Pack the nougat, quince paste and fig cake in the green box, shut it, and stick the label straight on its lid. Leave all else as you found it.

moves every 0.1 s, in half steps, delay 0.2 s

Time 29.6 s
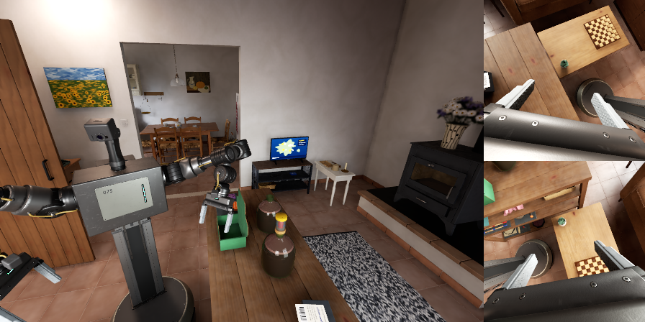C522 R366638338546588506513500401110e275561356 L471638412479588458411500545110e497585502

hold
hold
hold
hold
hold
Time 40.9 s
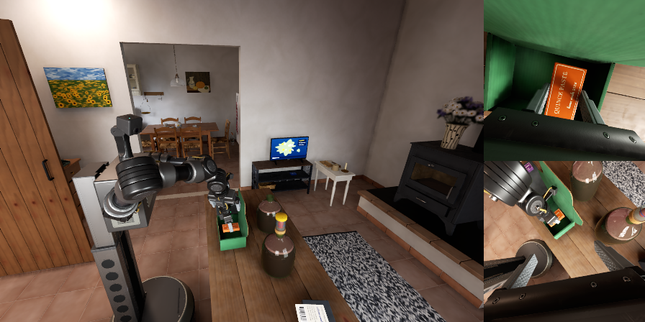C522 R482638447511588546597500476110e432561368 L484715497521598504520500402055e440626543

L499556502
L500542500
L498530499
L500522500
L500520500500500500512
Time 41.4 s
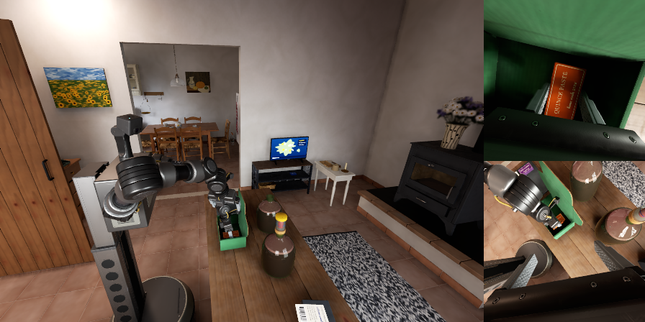C522 R483638447511588545597500476110e432561368 L484727498521598504520500402055e439635541

L500514500
hold
hold
hold
hold
L499480502
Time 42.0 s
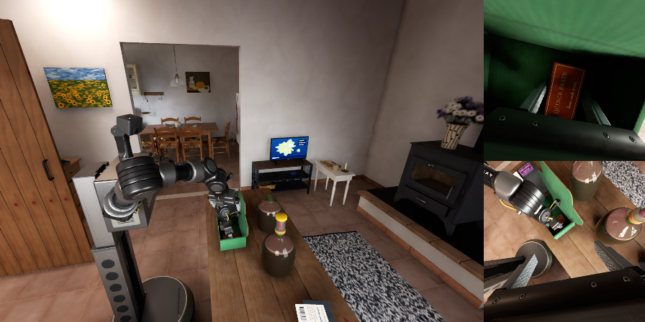C522 R483638447511588546597500476110e432561368 L484730498521598504520500402067e439637540

L499458502500500500511
L499434502
L496420507
L492412535
L482418566
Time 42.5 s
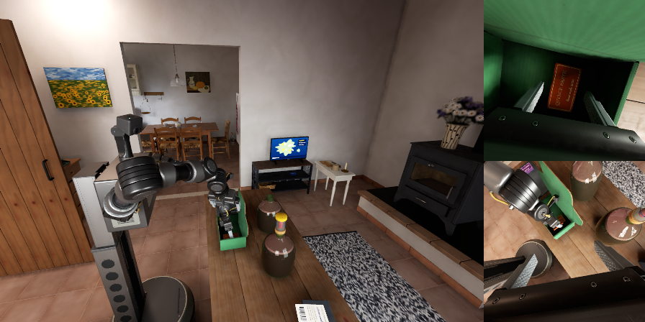C522 R483638447511588546597500476110e432561368 L483715499521598504520500402078e440630544

Re501500498 L475444599e494444605
L468472620e485454621
L465492631e472476627
L464500633e464492629
Re500496500 L466502634e455492622
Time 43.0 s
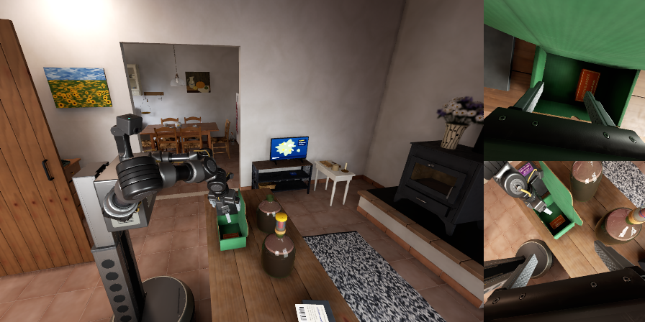C522 R483638447511588546597500476110e432561368 L477705523521598504520500402078e437618571

L469504631500502500500
L475506632
L485510633499504502500
L496516632
L503520630502502501500
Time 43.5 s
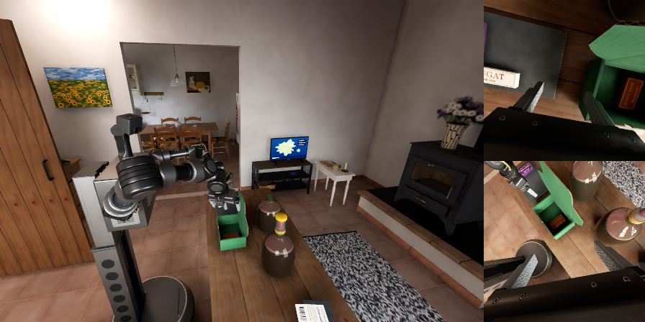C522 R482638447511588546597500476110e432560368 L470706557521598503519500402078e423618601

L509522632502502501500
L511524633
L511524633500502500500
L511522631
L509520617e474506524
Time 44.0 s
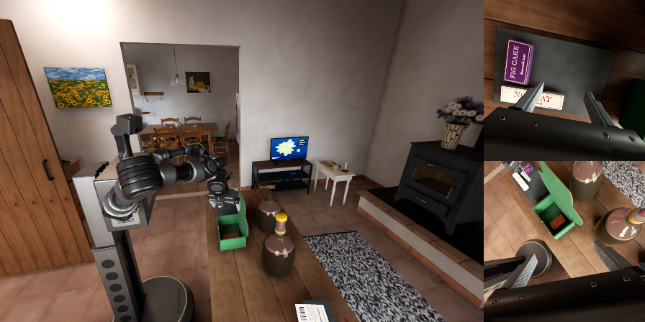C522 R483638447511588546597500476110e432560368 L472712591520598503517500401078e409622616

L508518600e483502514
L507512575
L506508550
L503504526
hold
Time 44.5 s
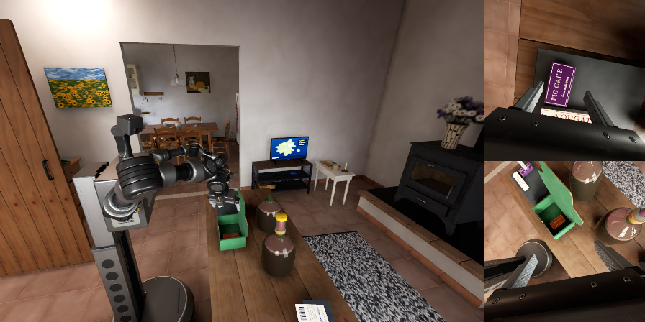C522 R483638447511588546597500476110e432561368 L474716615520598503516500401078e404623620

L500500500
hold
L501502498
L500516500
L500532500
L500540500
L502538499
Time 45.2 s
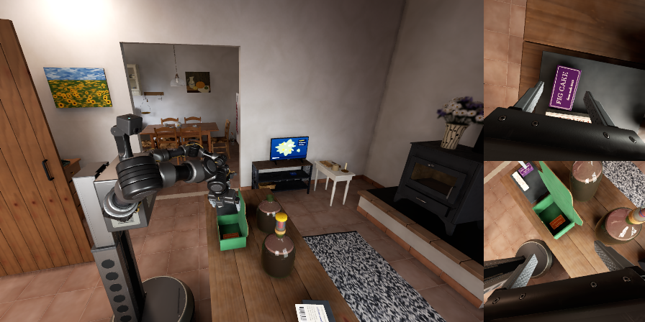C522 R482638447511588546597500476110e432561368 L474719616520598503516500401078e405626620

L500534500
L500528500
L500516500
L500506500
hold
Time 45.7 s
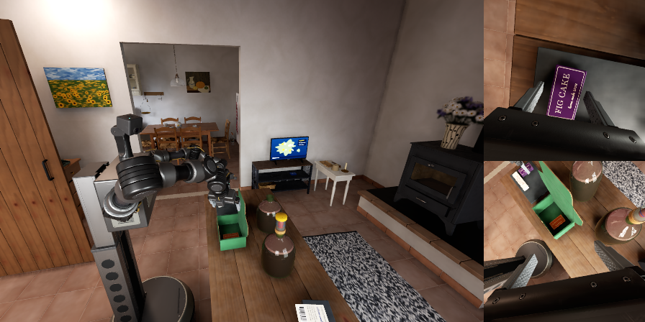C522 R483638447511588545597500476110e432561368 L474728616520598503516500401078e406631618

L500500500501500498475
hold
L500500500500500500500
hold
hold
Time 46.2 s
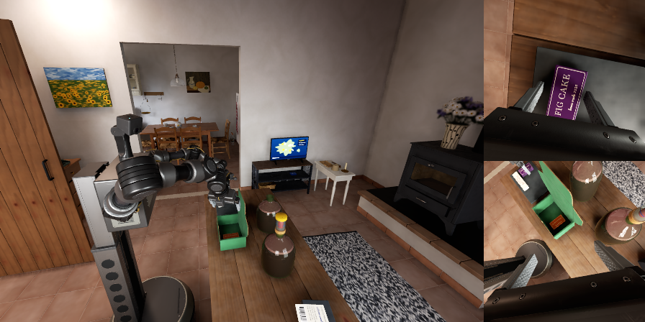C522 R482638447511588545597500476110e432561368 L474728616521598504516500401078e406631618

hold
hold
hold
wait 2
L498480499
L499460496
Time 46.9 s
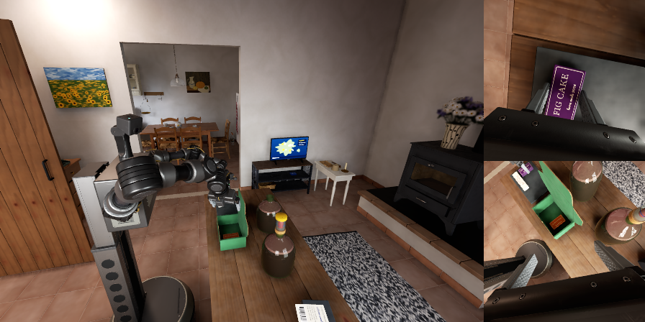C522 R483638447511588545597500476110e432561368 L474728616521598504516500401055e406631618

L499434483
L495420461e495448509
L491428424e504456501
L488446392e516468490
L486468373499498502500e528482477
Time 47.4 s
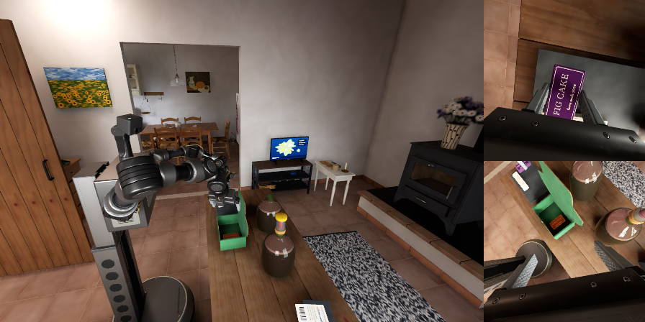C522 R483638447511588545597500476110e432560368 L474714611521598504516500401055e404622620

L486478371e541490466
L485484368500498500500e548494458
L487486369500498500500e553496449
L491488368500498500500e561496435
L498490368e565498423
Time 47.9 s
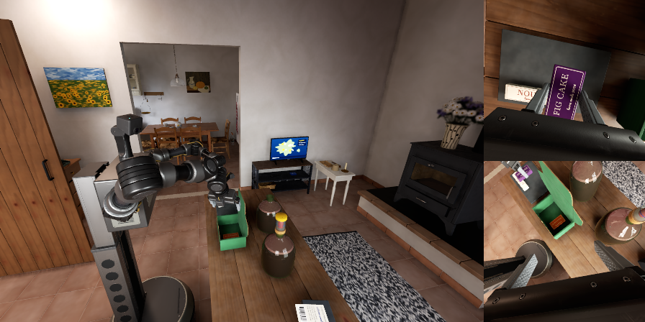C522 R483638447511588545597500476110e432560368 L470707578521598504518501402055e415619611

L507494366500498500500e568502412
L515498367e565504400
L524502370498498501500e561502393
L529504375
L529506388
